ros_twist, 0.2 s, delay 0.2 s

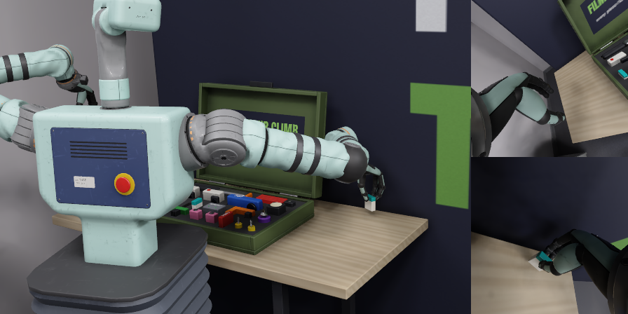R 572 -464 54, 0 0 -100, 69 -73 0, 8, tips 13 29 104, 18 49 105, 4 50 105. L 415 312 311, 0 0 -100, -100 0 0, 44, tips 13 -11 105, 18 -68 106, 3 -68 106. Base. Camera -1389 -787 780, 90 33 -29, 32 -94 -6

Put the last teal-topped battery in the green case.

right_twist: {linear: {x: -0.107, y: 0.092, z: 0.064}, angular: {x: 0.02, y: 0.07, z: 0.69}}
right_gripper: {position: 0.000}
right_thumb: {thumb_x: 0.000, thumb_y: 0.000, thumb_z: 0.000}
right_index: {index_x: 0.000, index_y: 0.000, index_z: 0.000}
right_middle: {middle_x: 0.000, middle_y: 0.000, middle_z: 0.000}
left_twist: {linear: {x: -0.002, y: 0.000, z: 0.001}, angular: {x: 0.00, y: 0.00, z: 0.00}}
left_gripper: {position: 0.044}
left_thumb: {thumb_x: 0.000, thumb_y: 0.000, thumb_z: 0.000}
left_index: {index_x: 0.000, index_y: 0.000, index_z: 0.000}
left_middle: {middle_x: 0.000, middle_y: 0.000, middle_z: 0.000}
cmd_vel: {linear: {x: 0.000, y: 0.000}, angular: {z: 0.00}}
